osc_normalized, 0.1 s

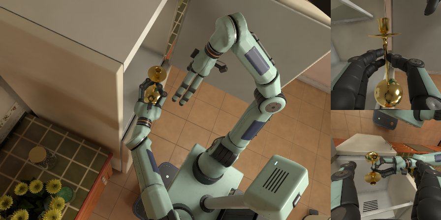R 395 -232 653, 15 28 -95, -22 95 24, 152, tips 0 -92 177, 15 90 178, -15 90 178. L 514 -228 513, 34 -94 0, -94 -34 0, 1, tips 0 12 175, 15 -12 178, -15 -12 177. Camera 329 263 1471, 8 -39 -92, -83 -53 16

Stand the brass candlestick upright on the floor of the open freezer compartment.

[0.000, 0.000, 0.000, 0.000, 0.000, 0.000, -1.00, 0.000, 0.000, 0.000, 0.000, 0.000, 0.000, 0.000, 0.000, 0.000, 0.098, -0.098, 0.002, 0.007, 0.006, 0.054, 1.00, 0.000, 0.000, 0.000, 0.000, 0.000, 0.000, 0.000, 0.000, 0.000]
